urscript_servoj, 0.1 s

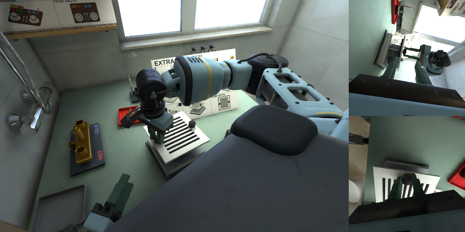R joints 92 51 -87 117 -95 90 142, 396 -220 129, 0 0 -100, 97 25 0, 26. L joints 1 13 -41 126 -149 23 -116, 319 -69 126, 58 -81 1, -1 1 100, 45. Torso joints 507. Base. Head -39 43. Camera 90 -52 558, 57 -46 -69, -63 -78 0
servoj([1.6129, 0.8831, -1.5127, 2.0440, -1.6653, 1.5691, 2.4770]) # right
rq_move(196) # right
servoj([0.0107, 0.2188, -0.7192, 2.2044, -2.5951, 0.3950, -2.0315]) # left
rq_move(152) # left
set_torso([0.507])
set_base([0.000, 0.000, 0.0000])
set_head([-0.6782, 0.7567])

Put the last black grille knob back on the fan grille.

servoj([1.6105, 0.8839, -1.5143, 2.0420, -1.6691, 1.5661, 2.4743]) # right
rq_move(163) # right
servoj([0.0119, 0.2178, -0.7189, 2.2043, -2.5954, 0.3960, -2.0314]) # left
set_base([0.000, 0.000, -0.0002])
